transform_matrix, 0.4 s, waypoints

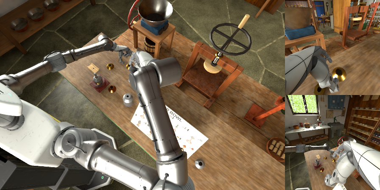R 419 -289 558, -21 45 -86, 91 42 0, 42, tips 12 10 130, 16 91 132, 7 47 80, -11 43 71. L 766 -51 49, -27 -42 -87, -86 51 2, 38, tips 13 -13 127, 17 -88 129, 7 -47 80, -11 -44 71. Base. Camera 103 -496 1155, 37 18 -91, 44 -90 0
right matrix: -0.364 0.907 -0.213 0.419 0.785 0.422 0.455 -0.289 0.502 -0.002 -0.865 0.558; gripper: 0.042; thumb: 0.012 0.010 0.130; index: 0.016 0.091 0.132; middle: 0.007 0.047 0.080; ring: -0.011 0.043 0.071
left matrix: -0.435 -0.860 -0.267 0.766 -0.752 0.510 -0.418 -0.051 0.496 0.019 -0.868 0.049; gripper: 0.038; thumb: 0.013 -0.013 0.127; index: 0.017 -0.088 0.129; middle: 0.007 -0.047 0.080; ring: -0.011 -0.044 0.071
base: 0.000 0.000 0.000

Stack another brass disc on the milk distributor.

right matrix: -0.364 0.907 -0.213 0.419 0.785 0.422 0.454 -0.289 0.502 -0.002 -0.865 0.558; thumb: 0.012 0.011 0.130
left matrix: -0.441 -0.855 -0.272 0.754 -0.748 0.518 -0.415 -0.071 0.496 0.020 -0.868 0.009; thumb: 0.014 -0.013 0.127; index: 0.016 -0.089 0.128; middle: 0.007 -0.048 0.080; ring: -0.011 -0.044 0.072
